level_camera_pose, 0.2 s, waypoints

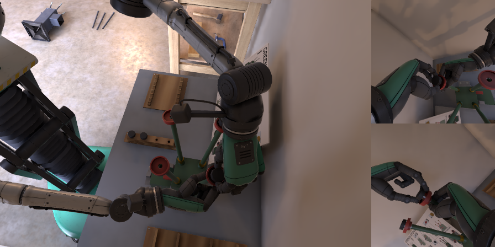R 80 537 174, 65 -5 76, 75 20 -63, 0, tips 16 46 122, 24 52 125, 5 45 120, -10 43 56, -22 42 51. L 84 486 156, -11 98 16, -25 -19 95, 18, tips 16 -31 124, 25 -69 127, 6 -59 123, -10 -41 57, -21 -40 52. Base. Camera 883, 2 87 49, 100 -2 0
R520634293565495576575520437000t500500500i500500500m500500500r500500500l500500500 L521621289489598516475481595018t500500500i500500500m500500500r500500500l500500500 B500500500

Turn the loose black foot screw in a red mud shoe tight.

R519635291565495575575520436000t505535477i494478488m499490493 L520622288489598516493483598004t500493498i497513496m501497501r499499499l500499499
